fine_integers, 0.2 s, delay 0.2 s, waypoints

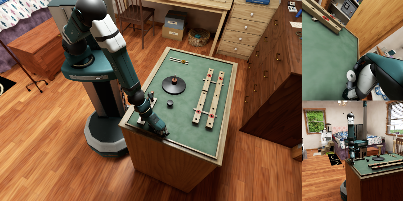R 398 423 4, 3 2 -100, 64 77 3, 27, tips 16 18 106, 16 76 108, 7 43 74. Base. Camera 781 401 767, -61 -2 -79, -2 100 -1
39812,42283,352,10611,29374,460,2691,1581,1795,10646,1639,7637,10776,658,4335,7407,0,0,0

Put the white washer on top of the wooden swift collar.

39774,42314,235,10394,29451,558,1669,1684,2283,10651,1717,6517,10776,660,4336,7419,1,0,2
